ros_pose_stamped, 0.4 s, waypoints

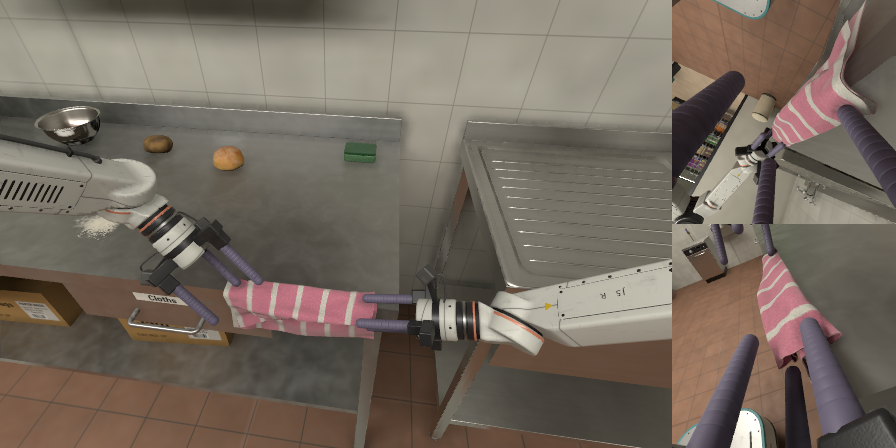R 513 7 876, 12 95 -29, 88 4 48, 47. L 498 246 920, -14 -64 -76, 79 38 -47, 99. Camera 137 12 1418, 75 11 -65, 14 -99 0
right_pose: {position: {x: 0.5129, y: 0.0068, z: 0.8761}, orientation: {x: -0.446, y: -0.669, z: -0.532, w: 0.266}}
right_gripper: {position: 0.0473}
left_pose: {position: {x: 0.4984, y: 0.2458, z: 0.9199}, orientation: {x: 0.441, y: 0.827, z: -0.336, w: 0.096}}
left_gripper: {position: 0.0993}

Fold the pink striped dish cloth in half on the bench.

right_pose: {position: {x: 0.5171, y: 0.0047, z: 0.8752}, orientation: {x: -0.466, y: -0.690, z: -0.466, w: 0.299}}
right_gripper: {position: 0.0395}
left_pose: {position: {x: 0.4971, y: 0.2454, z: 0.9160}, orientation: {x: 0.438, y: 0.827, z: -0.340, w: 0.089}}
left_gripper: {position: 0.0998}
